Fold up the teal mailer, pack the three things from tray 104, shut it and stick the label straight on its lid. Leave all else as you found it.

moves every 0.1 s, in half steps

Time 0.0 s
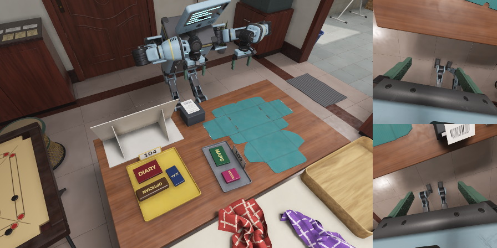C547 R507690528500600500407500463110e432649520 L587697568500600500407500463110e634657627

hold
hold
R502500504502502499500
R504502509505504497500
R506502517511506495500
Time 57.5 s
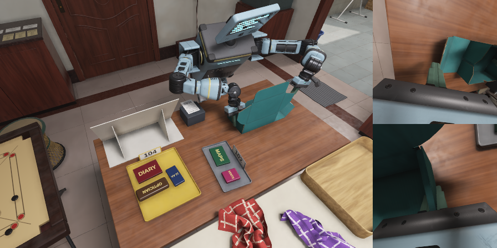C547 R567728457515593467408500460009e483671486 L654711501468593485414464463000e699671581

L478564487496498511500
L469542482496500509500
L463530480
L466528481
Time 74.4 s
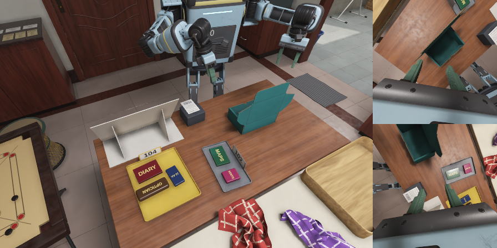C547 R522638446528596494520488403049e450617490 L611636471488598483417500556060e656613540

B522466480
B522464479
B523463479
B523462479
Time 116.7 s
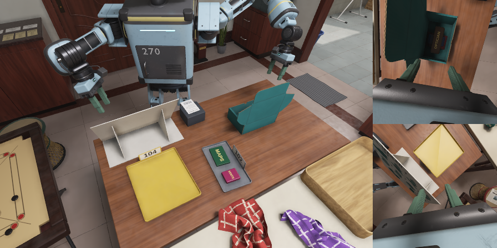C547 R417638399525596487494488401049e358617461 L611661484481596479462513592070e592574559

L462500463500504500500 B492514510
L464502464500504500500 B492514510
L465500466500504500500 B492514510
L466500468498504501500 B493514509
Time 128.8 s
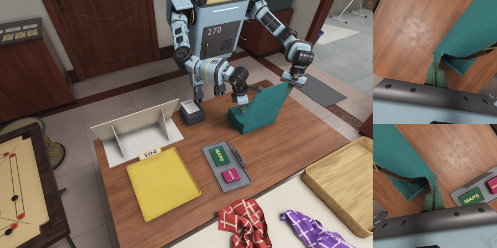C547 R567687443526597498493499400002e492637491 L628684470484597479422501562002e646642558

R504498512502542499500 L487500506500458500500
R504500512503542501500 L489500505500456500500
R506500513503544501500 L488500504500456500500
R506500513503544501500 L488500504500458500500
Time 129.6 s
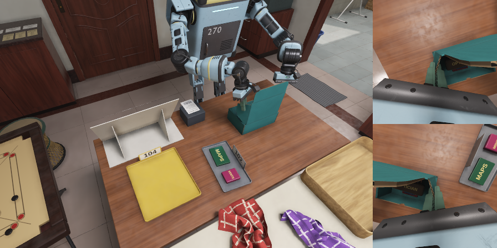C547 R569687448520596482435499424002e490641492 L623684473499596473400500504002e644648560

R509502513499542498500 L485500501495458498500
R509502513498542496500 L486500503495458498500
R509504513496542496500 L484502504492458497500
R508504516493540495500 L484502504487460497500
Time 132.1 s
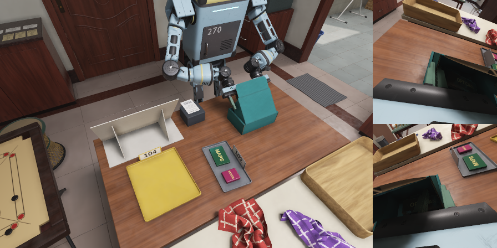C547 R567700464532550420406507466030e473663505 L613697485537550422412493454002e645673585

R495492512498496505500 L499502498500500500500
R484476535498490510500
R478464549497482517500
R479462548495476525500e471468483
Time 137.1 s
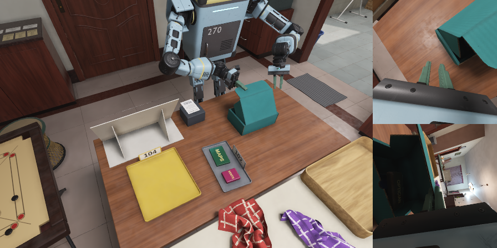C547 R577679477563512424505401489002e473647496 L627689494507592460411524540020e665646581

R502512495456502479500e522540518 L508518467531544496500
R503512492456502479500e527540518 L507518465531544496500
R502514495456500479500e532542520 L507524465534546496500
R503514492457502481500e537538520 L504522462530546498500
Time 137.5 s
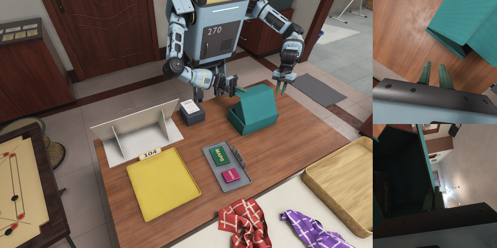C547 R577682476563478425491403521002e478656500 L629693487499598482430512571020e658641569

R501514493462502481500e541534520 L496526462526544498500
R496518506477500489500 L485532465519536502500
R492522520496500497500 L474534470509528504500
R488524526505500502500 L468536476500520509500
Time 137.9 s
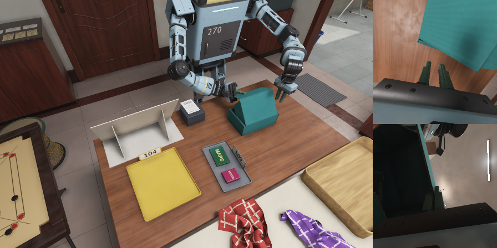C547 R577686478560460431483409538002e483661503 L626699479495600497452500588020e645639557

R488524526508500503500 L468534480496512511500
R489522523507500501500 L478522487495506507500
R489520523505500502500 L487512493497504504500
R493514517
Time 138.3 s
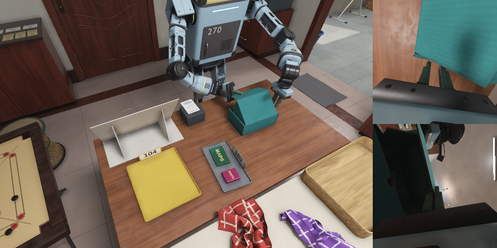C547 R574691483561465429485407533002e481664505 L621704476489599495458500591020e641642555

L497500499
hold
hold
R498500501502500499540 L501504493500500500540
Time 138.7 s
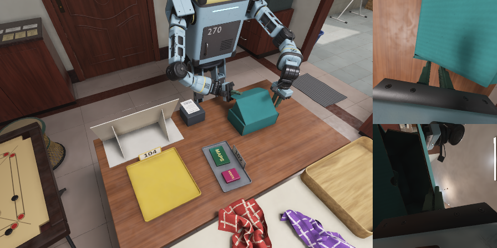C547 R574691484561465429486407533002e481664505 L620704476489599495458500591020e640642555

R498500501504502500540 L497506486500502500540
R501498502520510508540 L496506482498502501537
R504494504539516516535e490490494 L496508482498502501500
R506494508550520520500 L497516490
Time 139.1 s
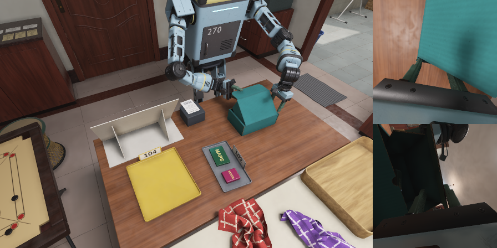C547 R574691484557480420493402519052e479663505 L620706473489599495460500591064e636641552

R506494508551520522500 L498524496
R505496506552520523500e512490492 L498532501
R505494506552518523500e521486487 L500528500
R508494507552514523500e524486486 L498530501
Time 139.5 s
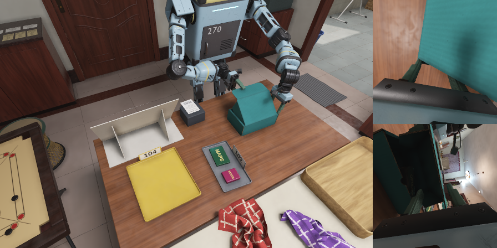C547 R575689486545521413510402481058e482661503 L620708472488599494460500592064e633641551

R507496505553512525500e526484485
R508492503555508524500e525478483 L497530504501500497500
R508490503555504524500e524474481
R508490503555502524500
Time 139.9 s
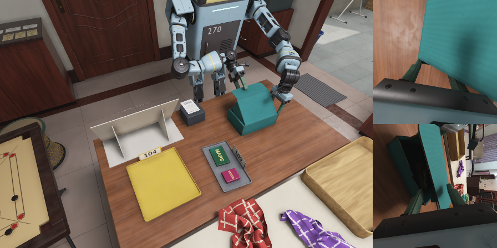C547 R577688488532560427524420445058e487657500 L620708472488599494460500592064e633641551

R510490502555500524500
R509488500554500522500
R510486497555500522500
R512486496556500523500
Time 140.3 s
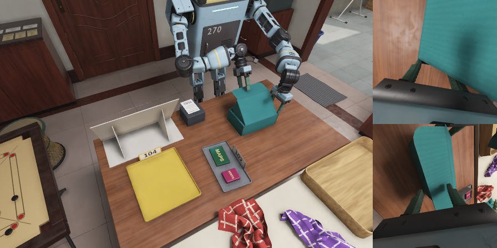C547 R578686488518588457535453419058e494652498 L620708472488599494460500592064e633641551

R513486496556498523500
R513488491555498522500e550458488
R513490487554500522500e552446488
R515496477546500522500e555442490
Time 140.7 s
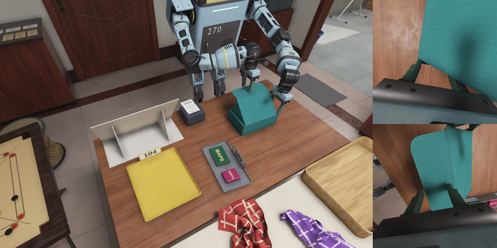C547 R581683487502600496540496408058e505643496 L620708472488599495460500592064e633641551

R518504469539500516500e558454500
R514512466525500510500e548474507
R512518470511500504500e531488509
R507520479494500496500
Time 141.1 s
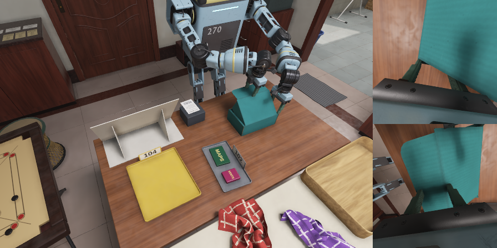C547 R584685481493598516539518410058e515637497 L620708472488599494460500592064e633641551

R506516486480500492500
R502516490470502488500
R503516492466502486500
R502516490466500486500
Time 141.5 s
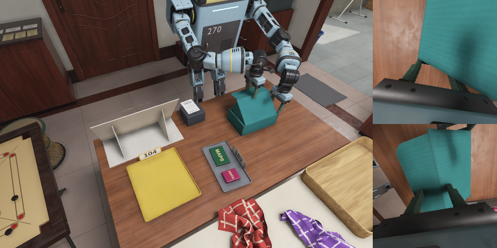C547 R585688480501600497539497408059e509639496 L620708472489599494460500592064e633641551

R503516487466500486500
R505520484469500487500
R508524480474500488500
R510526475e496520506 L498530501
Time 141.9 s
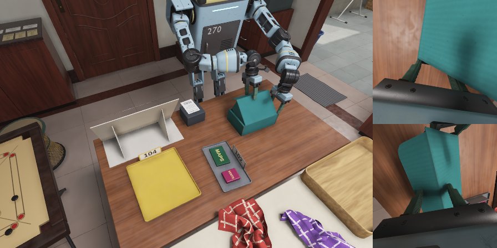C547 R585691478511596476538473412059e503643495 L620708472489599495460500592064e633641551

R511528472497500499500
R511532472506500504500
R510532475506502504500
R504534487494502496500
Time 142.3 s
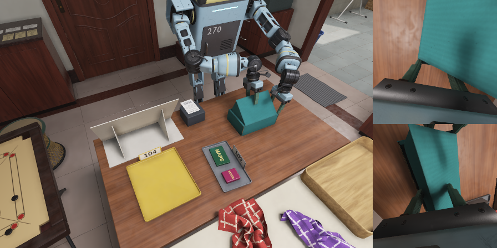C547 R587697474510597477538475411059e505645497 L620708472489599495460500592064e633641551

R499534498478500491500
R496536504469500487500
R496534504469500487497
R497524504480500492508
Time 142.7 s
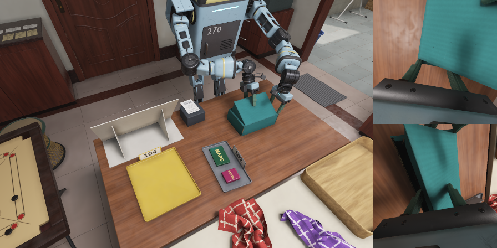C547 R587703475518589459536455418059e500651498 L620708472489599495460500592064e633641551

hold
R501504497500502500500
hold
hold
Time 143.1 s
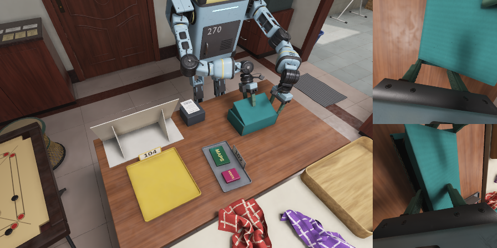C547 R587704475519588456535452420059e499652499 L620708472489599495460500592064e633641551

hold
hold
R497508499520500508511
R497510504539500516500
R496508502546500522500
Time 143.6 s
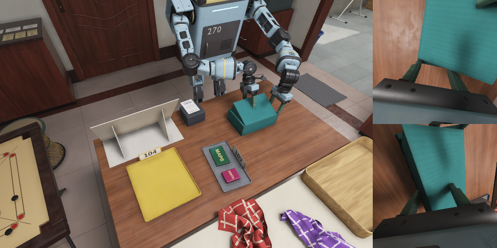C547 R586705476512595472538469413070e501650498 L620708472489599495460501592064e633641551

R497506504548500521500
R497508504548500521500
R499510503547500519500
R499520503538500514500
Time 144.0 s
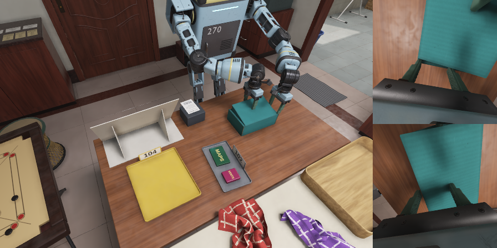C547 R585705477498600504539504408069e512646500 L620708472489599494460501592064e633641551

R499534503526500512500
R497548504515498508500
R497556504
R498558505
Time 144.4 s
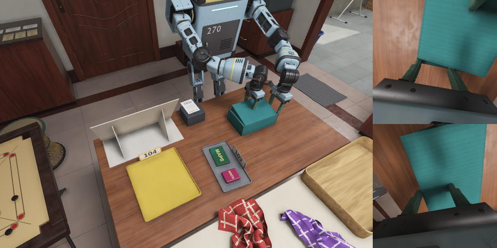C547 R586704477496600508539509408067e518644502 L620708473489599494460501592065e632641551

R498558505
hold
R504506491503500501500 L504508491
R504506491503500501500
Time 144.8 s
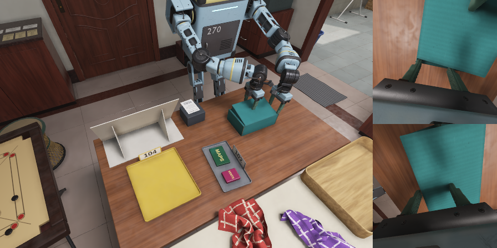C547 R586704477496600505539506408069e516645501 L620708472489599495460500592062e633641550

L505508493500500500500
hold
hold
R496506502505500502497
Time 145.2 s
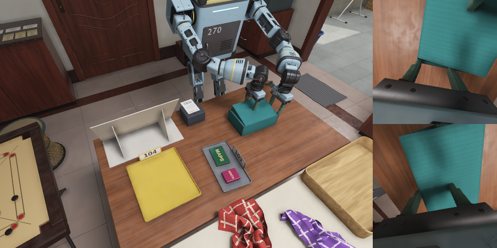C547 R586704476496600507539508408070e517645500 L621708471489599495460500592064e634641550

R494508505513502503500
R491512509515502504500
R491518509
R493524508506500504500
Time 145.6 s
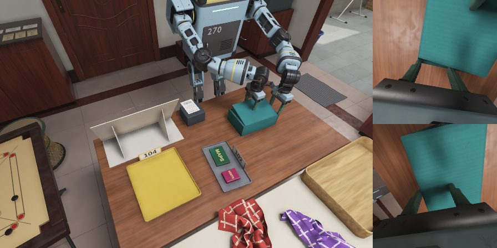C547 R586704476496599512538513409068e518644501 L621708471489599495460500592064e633641550

R493528508
R500500500500500500500 L500500500
hold
hold
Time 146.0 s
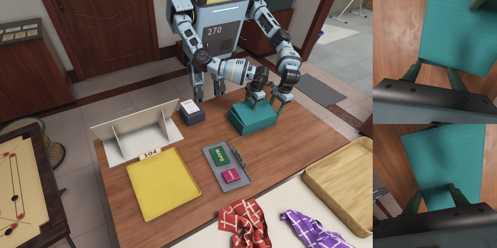C547 R586704476496599512539512409067e518644501 L621707471489599495460500592064e633641550

L500502500
hold
hold
R496504504484500495500 L494518501501502502500
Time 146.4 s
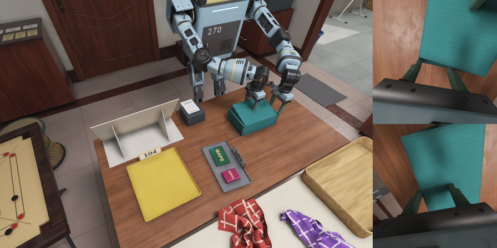C547 R586703476496599511538512408067e518644501 L621707471489599494460501592064e633641550

R492500506468500489500 L489528501503504501500
R488504508462502486500 L489524501
R493512504462502483500 L490526503
R498520496466500486500
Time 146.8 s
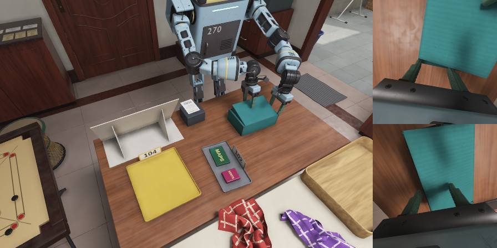C547 R584704477508598482538481409067e505648499 L621708471489599495461500592064e630640549

R503518492471500487500
R506510486483500493500
R507502483
R507488483504500503500
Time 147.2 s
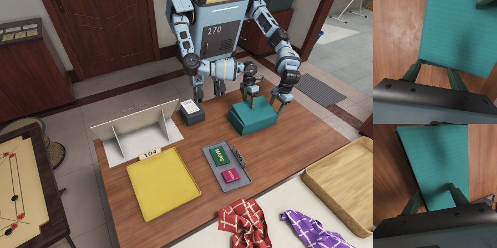C547 R585705476511596473537470412068e502651499 L621708471489599495461500592064e631640549

R506478486508500503500
R504472487511500504500
R504472487513500504500
R505474484513500504500
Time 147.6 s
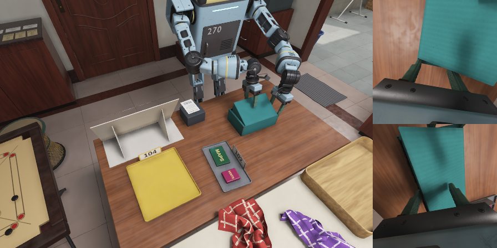C547 R586699474508598481538480410068e505647498 L621708471489599495461500592064e631640549

R505476484511500504500
R507474483511500504500
R507474483512500505500
R505474484512500505500
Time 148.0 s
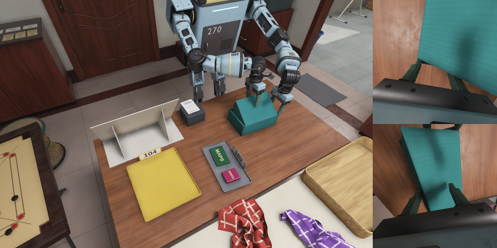C547 R587694472504599490539489408068e510643497 L621708471489599495461500592064e631641549

R504474487511500504500
R502474495511500504500
R497476504511500504500
R496476506510500502500
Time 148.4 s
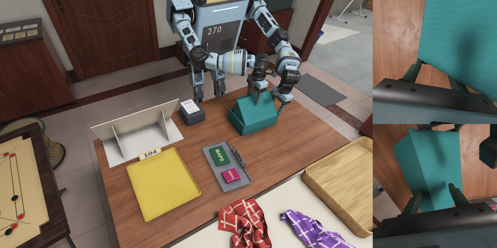C547 R587688472501600497538497408067e513639497 L621708471489599495461500592064e631641549

R496474506508500503500
R496470509
R494468514
R494478510
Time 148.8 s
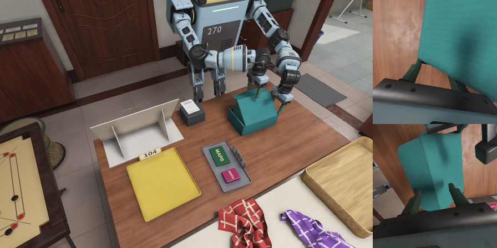C547 R586682475500600500539500408067e512637496 L621708471489599495461500592064e631641549

hold
R501500497503500501500
R501502497
hold
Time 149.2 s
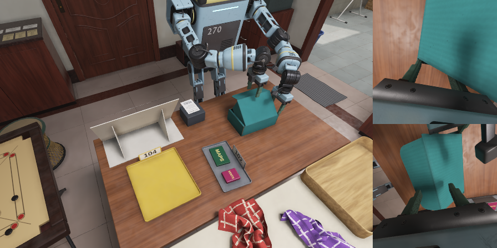C547 R585681475500600501538501408067e512637496 L621708471489599495461500592064e631641549

hold
hold
R500502496
R501504493
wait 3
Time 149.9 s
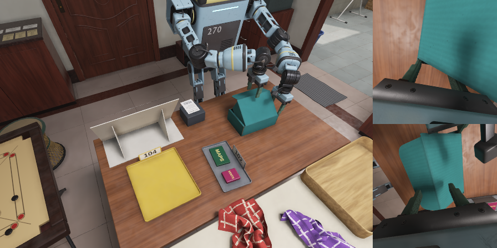C547 R586681475500600501538501408067e512637496 L621708471489599495461500592064e631641549

R488490517500500500509e480496492 L495498503501502502464
R475478535497500499500 L502472508502498499500
R460480540495500498500 L530452525503486492500
R451492540494500496500e437504489 L553448543500472487500
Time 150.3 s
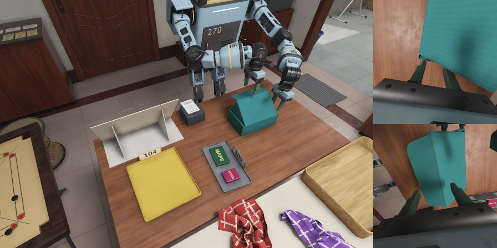C547 R581678480501600498538498408076e505637494 L622702473491600496458500591036e638640552

R445504538494500496500e431498487 L547468550492462488500
R445506534493500499500e436500492 L526482543480458496500
R445508532493500499500 L510492538472458503500
R447506533495500498500 L503492537469458504500
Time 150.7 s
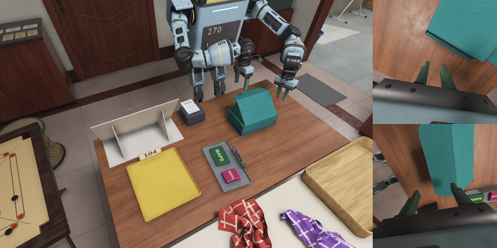C547 R569678487503600492538491408076e491638492 L630696482499598482433513573028e655642566

R464504522496500497500 L495494536467458505500
L494496532465458506500
L495498530465460506500
L495498530465460506500e524524557
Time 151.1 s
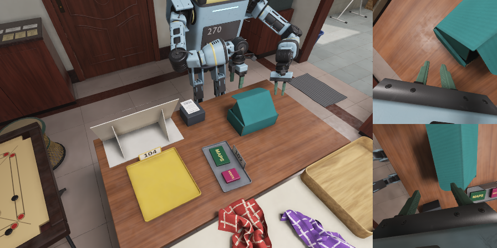C547 R565678490505599490538489408076e486639492 L629695490505591458414525544028e663648581

L493496530465460506500
L489496532463460507500
L487498529462462508500
L486502525462464508500
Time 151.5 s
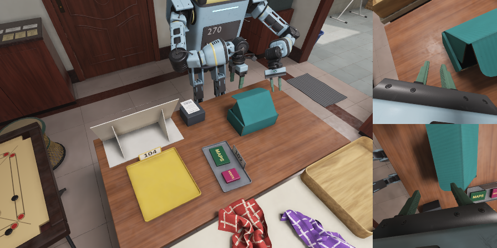C547 R565678490504599490538489408076e487639492 L627693496516577438404528510028e665655592

L480504523459468507500
L474506520456470506500
L468510516453474508500
L463514512451478509500
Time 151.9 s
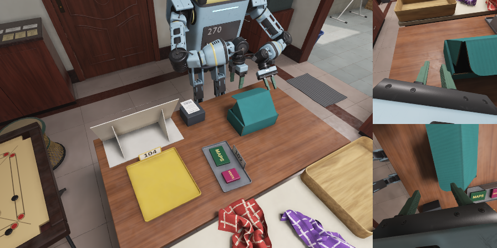C547 R565678490504599490538489408076e487639492 L622695500528556422404520480028e659667601

L457518508450482507500e446560531
L452520502449486505500e441556525
L449520487455490504500e436550507
L453520472466494504500e438540488
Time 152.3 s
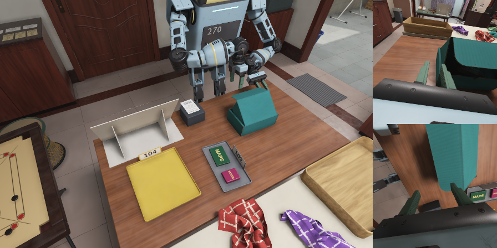C547 R565678490504599490538489408076e487639492 L612699500535527411407505465028e647679605

R500502500 L471516456481496503500e454522471
L494514447e473506464
L510512448e488496466
L516512456
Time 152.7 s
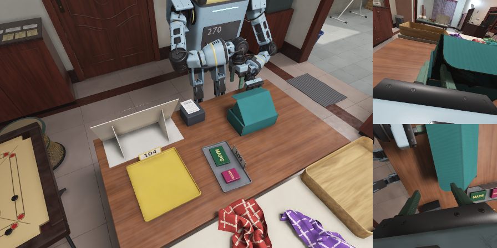C547 R565678490504599490538489408076e487639492 L609702490537520409407501462028e640682598

L513506469
L507504483
L502504495
hold
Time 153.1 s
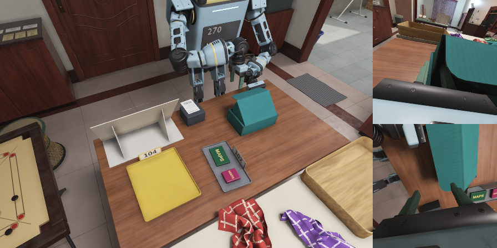C547 R565679490504599490538489408076e487639492 L611703485537520409407501463028e639681596

L500500500
L500500500
hold
hold
R499500503
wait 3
R500500500 L500500500500500500472
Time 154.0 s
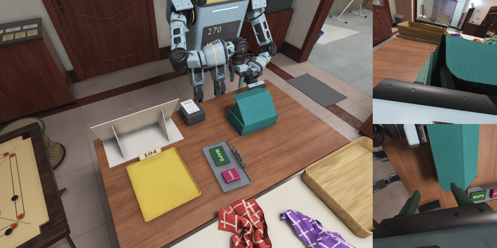C547 R565678491504599490538489408076e487639492 L611703485537520409407501463028e639681596

hold
hold
hold
hold
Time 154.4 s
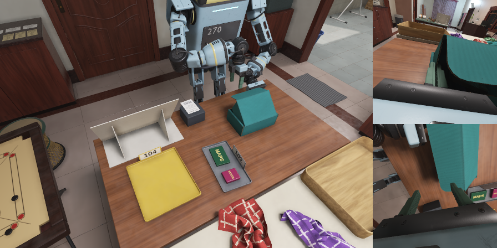C547 R565678491504599490538489408076e487639492 L611703485537520409407501462002e639681596

hold
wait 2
L498494496506500504500
L496478493517496512500
L496466487527492518500
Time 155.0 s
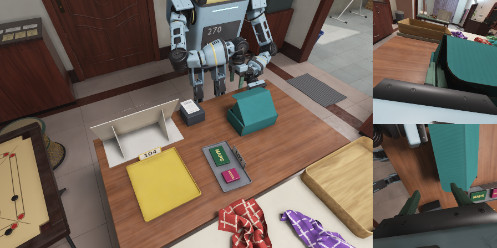C547 R565678491504599490538489408076e487639492 L611701485537528411408500461002e639681594

R500500500 L498464483531492518500e504480458
L504464482532496515500e506472454
L509466482532496515500e505470453
L511468481532498515500
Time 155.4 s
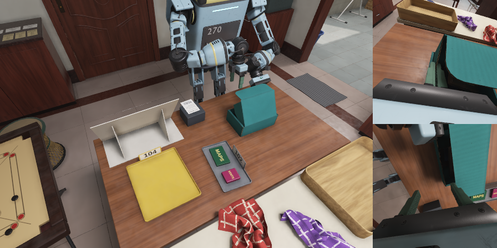C547 R565678491504599490538489408076e487639492 L611693481535553423409498458002e640675585

L512470479533502513500
L514474479534508510500
L517476480531514509500
R506514495 L518480482529518508500
